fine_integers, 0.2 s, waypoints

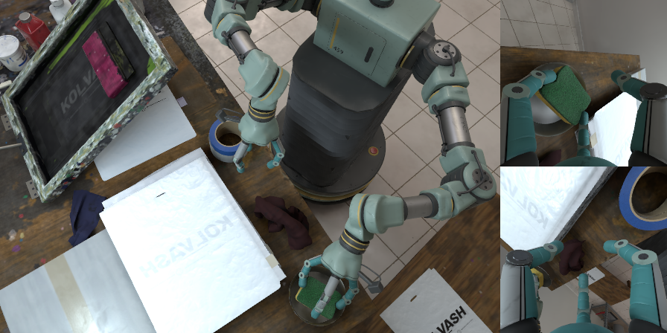R 583 15 155, 29 11 -95, -95 10 -28, 69, tips 0 -43 146, 37 21 147, -37 21 146. L 735 340 98, 75 13 -64, 63 11 77, 93, tips 0 55 147, 47 -27 147, -47 -27 147. Camera 901 269 1029, -31 -26 -91, -64 77 0
58299,1509,15538,-19282,20939,-1742,6949,0,-4276,14633,3699,2123,14652,-3719,2122,14647,73536,33966,9817,15676,18699,8672,9307,0,5458,14685,4724,-2742,14708,-4709,-2724,14660

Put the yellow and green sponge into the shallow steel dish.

60237,3852,14677,-20530,19310,-1884,7002,0,-4272,14633,3753,2109,14658,-3773,2104,14659,73532,33958,6919,15653,18727,8696,8964,0,5392,14685,4423,-2642,14608,-4481,-2698,14662
